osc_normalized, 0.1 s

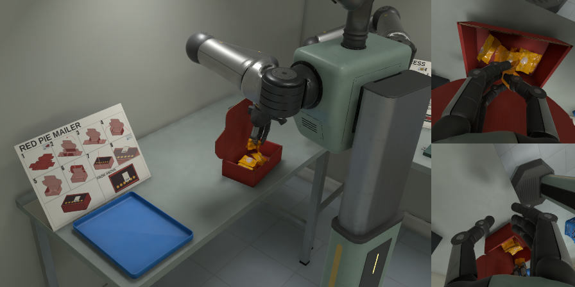R 419 -257 133, -13 10 -99, -97 21 15, 30, tips 0 -25 145, 23 23 147, 0 23 146, -23 23 147. L 428 -18 132, 14 -2 -99, -43 90 -8, 1, tips 0 10 144, 23 4 144, 0 -8 148, -23 4 145. Base. Camera -718 1028 1051, 69 -51 -52, -58 -81 2

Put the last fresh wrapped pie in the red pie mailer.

[0.000, 0.000, 0.000, 0.000, 0.000, 0.000, 0.52, 0.000, 0.000, 0.000, 0.000, 0.000, 0.000, 0.000, 0.000, 0.000, 0.000, 0.000, 0.000, 0.036, -0.058, -0.032, -0.003, 0.001, -0.048, 1.00, 0.000, 0.000, 0.000, 0.000, 0.000, 0.000, 0.000, 0.000, 0.000, 0.000, 0.000, 0.000, 0.000, 0.000, 0.000]
